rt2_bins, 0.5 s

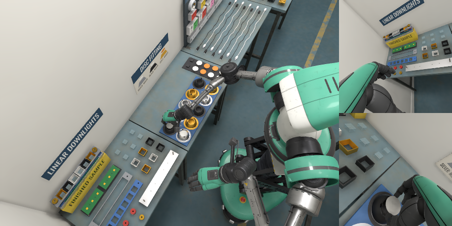R 584 -180 62, -1 -1 -100, 94 -33 -1, 23, tips 15 21 124, 15 73 125, 6 44 71, -10 40 63, -21 39 58. L 413 220 386, 0 0 -100, -100 0 0, 96, tips 15 12 123, 21 -106 124, 4 -106 125, -13 -107 122, -28 -104 102. Base. Camera 488 451 1318, 7 -49 -87, -100 -2 -7

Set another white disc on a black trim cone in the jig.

0 128 128 124 128 126 128 204 128 128 128 128 128 128 128 128 128 128 128 128 128 128 128 128 128 128 128 128 128 0 128 128 128 128 128 128 128 128 128 128 128 128 128 128 128 128 128 128
